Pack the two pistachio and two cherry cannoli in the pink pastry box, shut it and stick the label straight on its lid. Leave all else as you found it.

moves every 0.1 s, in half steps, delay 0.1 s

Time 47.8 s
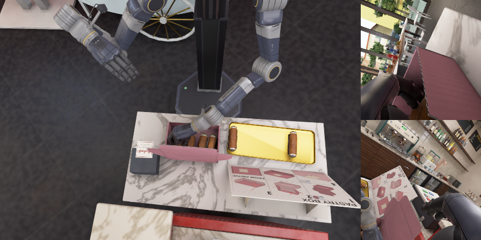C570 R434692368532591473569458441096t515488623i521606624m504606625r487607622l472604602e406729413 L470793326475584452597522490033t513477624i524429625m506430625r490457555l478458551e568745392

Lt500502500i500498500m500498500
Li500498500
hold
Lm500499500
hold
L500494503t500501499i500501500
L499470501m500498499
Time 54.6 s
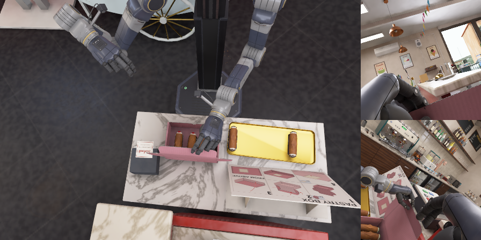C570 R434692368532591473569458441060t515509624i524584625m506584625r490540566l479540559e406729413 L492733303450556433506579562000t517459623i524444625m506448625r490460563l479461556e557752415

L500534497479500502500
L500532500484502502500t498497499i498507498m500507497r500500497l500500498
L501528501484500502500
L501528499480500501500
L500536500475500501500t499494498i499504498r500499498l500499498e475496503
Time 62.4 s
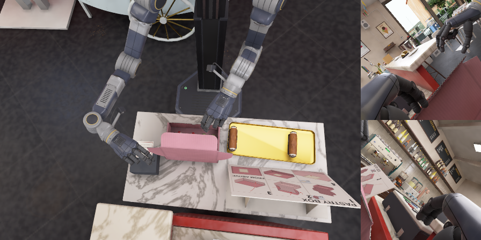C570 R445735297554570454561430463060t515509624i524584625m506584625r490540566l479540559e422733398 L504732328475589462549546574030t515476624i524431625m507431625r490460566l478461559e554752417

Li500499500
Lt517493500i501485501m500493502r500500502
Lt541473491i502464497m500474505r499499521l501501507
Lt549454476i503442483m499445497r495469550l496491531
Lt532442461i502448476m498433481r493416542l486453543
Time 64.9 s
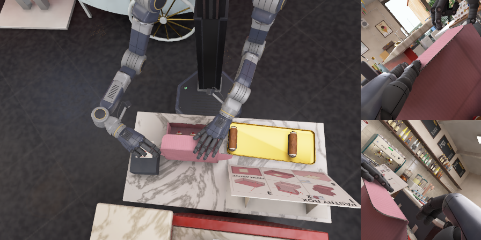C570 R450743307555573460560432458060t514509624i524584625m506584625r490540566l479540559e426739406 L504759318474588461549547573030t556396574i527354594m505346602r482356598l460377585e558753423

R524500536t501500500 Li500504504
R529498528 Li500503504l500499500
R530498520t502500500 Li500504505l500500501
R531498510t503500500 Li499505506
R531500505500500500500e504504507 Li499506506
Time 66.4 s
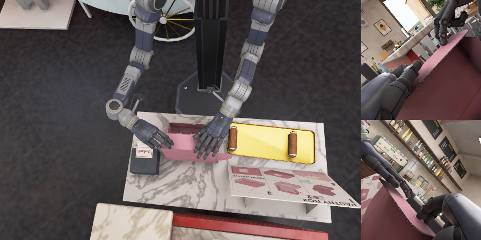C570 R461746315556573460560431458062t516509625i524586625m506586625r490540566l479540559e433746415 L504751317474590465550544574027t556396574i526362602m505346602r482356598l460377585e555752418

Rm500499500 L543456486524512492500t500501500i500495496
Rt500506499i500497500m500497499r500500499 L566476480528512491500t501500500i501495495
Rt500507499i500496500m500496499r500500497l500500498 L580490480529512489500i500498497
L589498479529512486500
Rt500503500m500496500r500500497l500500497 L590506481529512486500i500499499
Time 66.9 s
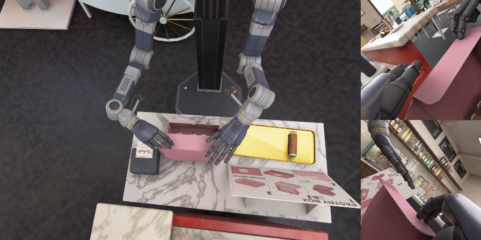C570 R461746315556573460559431458058t515513624i524585625m506586625r490540564l479540558e433746415 L520745313479597488561522576029t556396574i527357597m505346602r482356598l460377585e550748401

Rr500500497 L586512482528512488500e508464428
Rt500501500m500497500r500500497l500500498 L572518485527512487500
Rt500499500i500498500m500498500r500501498l500501498 L553526490525512485500
Ri500499500m500499500 L530538495518508490500
Rt500499500r500501501l500500501 L513544498510504495500
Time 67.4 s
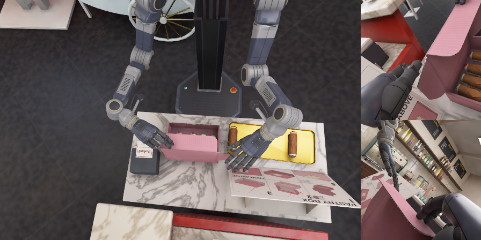C570 R461746315556573460559431458059t515512624i524585625m506586625r490541560l479540555e433746415 L539750310492599515570495571030t556396574i527356597m505346602r482356598l460377585e553739383

Rt501499500 L504530501
Rt501498500r500500502l500499502
Ri499499500r500499502l501499502
Rm500499500
Rt501500500r500500501
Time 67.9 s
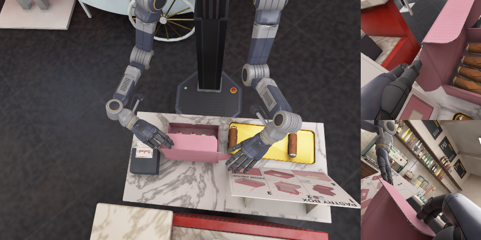C570 R461746315556573460560431458061t515510624i523586625m506587625r491540563l479539557e433746415 L540755310493598518571493570030t556396574i527356597m505346602r482356598l460377585e554739383

Rt501502500i500497500m500498500
Rt501503500r499501499l500501499 L506500511
Rm500497500r499501498l500501498 L515500528
Rm500498500 L517500541
Rt501501500i500498500 L510498551
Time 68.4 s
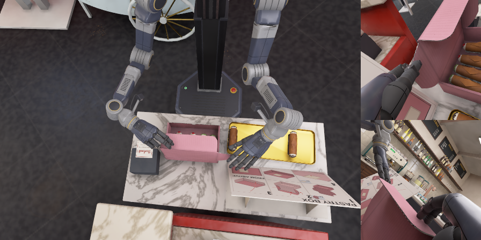C570 R461746315556573460559431458060t515511624i524585625m506586625r490541562l479540556e433746415 L542755315493598517571493570030t556396574i527356597m505346602r482356598l460377585e555742387

L499498554
Rt501500500l500500501 L487500551
Ri500499500m500499500r500500501 L478500543
L473500535
Rm500499501r500499502l501499501 L470500526i502501502
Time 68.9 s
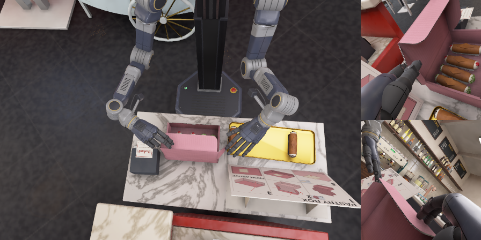C570 R461746315556573460560431459061t515510624i524585625m506586624r490541562l478540556e433746415 L538755327493598517570493571030t556396574i525356596m505346602r482356598l460377585e554747396

L471500519i503502502
R501496496507504501500 L476502513i504501501
R498484487514510500500 L486506506i504502501
R498482482520514499500r500500499 L494506503i503500500
R498490482521516501500t501503500i499497500m500498499
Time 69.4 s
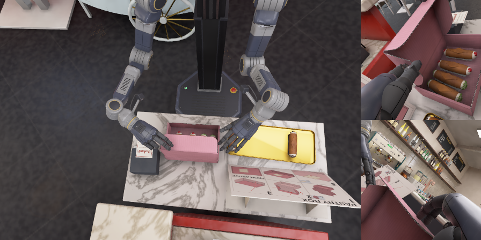C570 R461745313554575462557434451061t516509624i524585625m506585625r490540564l479539557e432745414 L533756330493598517571493570029t556396574i527358598m505346602r482356598l460377585e554748399

R500500486523518505500
R501504487523516508500m500499500 Li502500499
R503510497514510511500t500502500 L502502507
R507518515503504514500r500500501 L502506513i501499499
R510528539490504513500i500497501 L503512525i501500500
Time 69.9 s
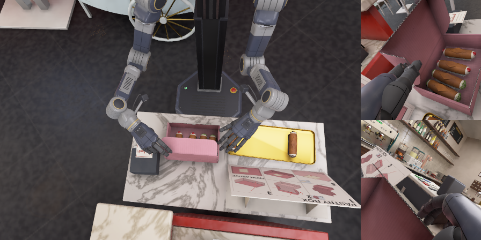C570 R460745310545584469553447434060t515511624i523587625m506584625r490540563l479539557e430744412 L533757331493598518571493570029t556396574i528358597m505346602r482356598l460377585e554748400

R510538559478508509500t501500500m500501500l500500501 L504520540
R510540559473508508500t500499500m500499500r500500501 L505522538i500499500
R512538542476504508500t500503500i500490501m500495500 L505520527
R511536527480500506500t501507500i499487501m500492500r500501498l500501499 L503518517i499498498
R509536522482498508500t501507500r500500497l501501498 L502518513i499500500
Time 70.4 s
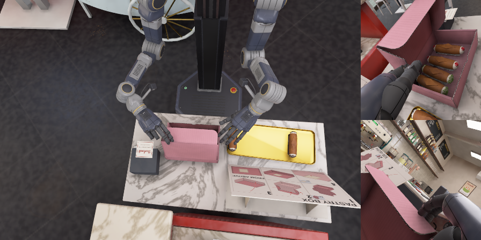C570 R461749322539575447551435445065t514511624i524592624m506589626r490540564l479539558e444751429 L534762340493598517571493570029t556396574i528357598m505346602r482356598l460377585e555751409

R509540528479498508500r500500497l501500498 L502520516
R509544534476498508500m501493499r500501498l500500498 L503524523i500498497
R509544534472500509500r500501498l500500498 L505528524i500498497
R508542530470500508500t501501500i500491500m501496499r500501498l500501498 L502530521
R506542528469500506500t501499500i500494500m500499500 L502530518i500497496
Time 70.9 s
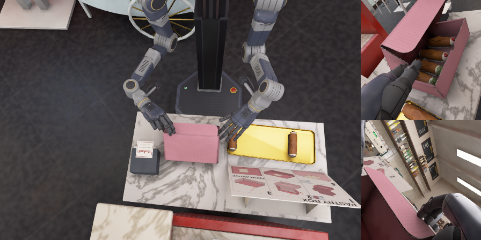C570 R462756331537558427554423467055t515515624i524587625m506584625r490541560l478540554e461752442 L535769346493598518571492570029t556396574i527358599m505346602r482356598l460377585e558752420

R505544527469502506500t501498500i500496500 L500532517
R505542524469502506500t500498500r500500501l500500501 L502534516500500500500
R505540521469502506500r500499502l501499502 L502534513
R503530514481500515500t501498500r500499503 L510524507
R500512506501500525500l501499502 L526510502
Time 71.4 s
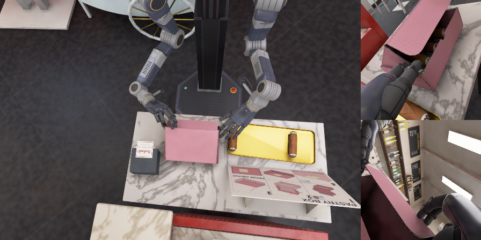C570 R463764337535538414557419488058t514512624i524586625m506584625r490541561l479540555e466751445 L535777349493598518571492570030t556396574i526356595m505346602r482356598l460377585e560753427

R500498500512500534500m500501500r500500502l500500502 L533488501497498500500
R501490499514500535500r500500502 L531462502496496499500i501500501
R500486500514498535500l500500501 L510442515492488500500i500501502
R500486503512498534500t500499500i500500501m501500500r500500502l500500502 L480428530484478502500
R501486501512498534500r500500502 L449436542480474501500
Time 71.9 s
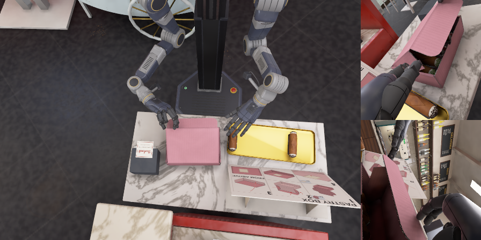C570 R463763337522555419579442482059t515511624i523585625m506585625r490541564l479539558e467751446 L540769351492599512566497575030t556396574i527356596m504346602r482356598l460377585e560753428

R503486500514496532500 L428452544477474501500
R501488499514496532500t500499500i501499500 L415472543479480502500
R503488497514494532500 L409492543482486502500
R503490497511496524500 L408504545486490503500
L406510543487494505500
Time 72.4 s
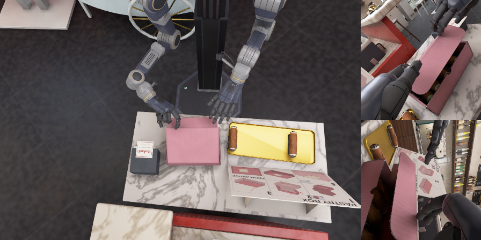C570 R463760337506569428594472480060t515510624i524585626m507585625r490541566l479540559e461752443 L516760363491599490549513586030t556396574i527356597m504346602r482356598l460377585e572748447

R499500501500500503500 L406516543487496502500
Ri500499500 L411520545487496502500
L425526539490496502500
Ri500498500 L444534527494496503500
L469528515497498503500
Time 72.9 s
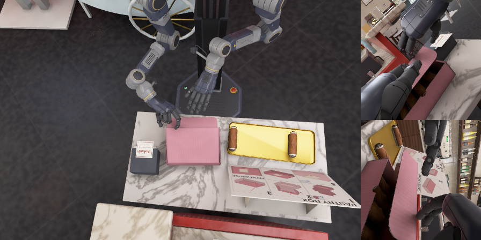C570 R462760337505569428594473480060t515510624i524585626m507585625r490541566l479540559e461752443 L495766372490598480546522586030t556396574i527356597m504346602r482356598l460377585e576749444

L489514506
Ri499497499
hold
hold
Ri500499500
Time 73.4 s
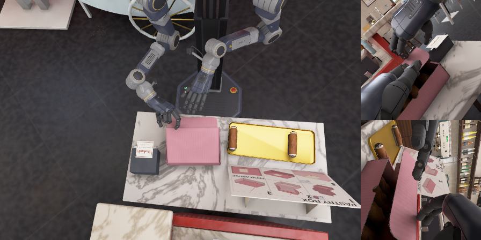C570 R462760337505569428594473480059t515510624i523583625m507585625r490541566l479540559e461752443 L492769373489597480545523586030t556396574i527356597m504346602r482356598l460377585e576749443

hold
R499500501i500499501
hold
Ri500499501
Ri500499500
hold
R500500500504500501500 L499502499500498500500
R500496497516500504500 L487516485500490500500
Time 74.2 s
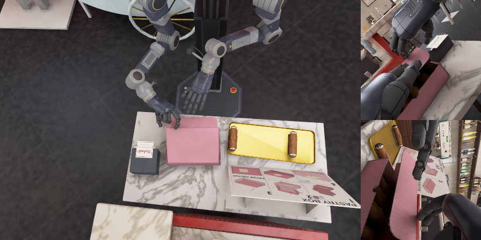C570 R462760337505569428594473480059t515510624i523584625m507585625r490541566l479540559e461752443 L493769373489597480545523586030t556396574i527356597m504346602r482356598l460377585e576749443

R501494493527500506500i500499500 L478528474499484499500
R501494493531500508500 L484532479
R500494492530500506500 L494532489500496500500
R501494493527498506500i501500500e445494453 L501530490
R501494496523498508500 L502526486m500500499
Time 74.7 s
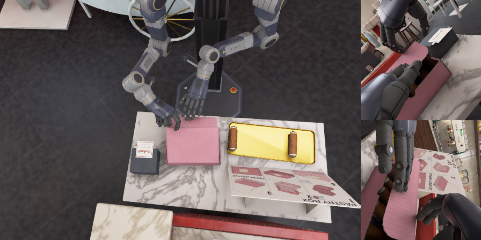C570 R462759336502584446595482476059t515510624i524583625m507585625r490541566l479540559e450752433 L489776369491597479538523590030t556396574i527356597m505346602r482356598l460377585e572751438

R503496497519498507500i500501500 L502522483
R504496498516498507500 L502518483m499501500
R501502501510498507500 L501520484m499501502
R502508504504496507500 L500522489m498500501
R503514508502496507500 L500524497m499501502
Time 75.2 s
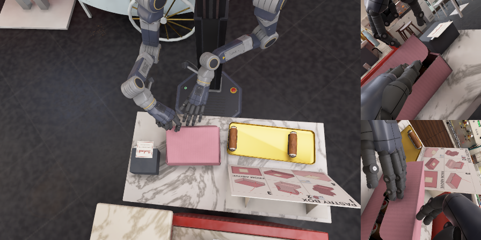C570 R462759335497592461597493475060t515510624i524584625m507585625r490541566l479540559e441750424 L489782364491597478538524590030t556396574i527356597m505346600r482356598l460377585e572751438

R503518511500498506500 L502526504m499502502
R502522513500498506500 L503528506
R502524513500496508500 L503526506
R503528511499496507500 L500516506m498501501
R503526508500498506500
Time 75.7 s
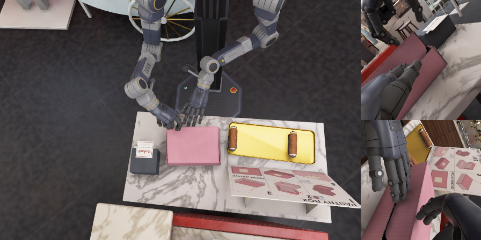C570 R462764338492592461598500478060t515510624i524584625m507585625r490541566l479540559e443751427 L489789364491597478538524589029t556396574i527356597m505347602r482356598l460377585e572750439

R502516507 L500498503r500499499
hold
Lm498498498
R501500501 Lm498497497r499498498
R501504501500498503500 L503496506
R507518501499496510500i501500500 L510494521m499497496
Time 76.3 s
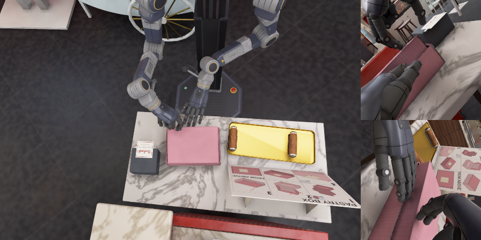C570 R462768339490592461598502479060t515510624i523584625m507585625r490541566l479540559e445752429 L489790365491597479538523590029t556396574i527356597m504349604r483356598l460377585e572750439

R513530498499494516500 L519486538503500500500m499497496r499498497
R516534498500494517500 L535470544513502495500m501499499r500501500
R516530498500494517500 L549458538520504491500m501501501
R510520498499496510500 L550456520518504492500
R507510498499498504500 L547458503515504493500m501501501
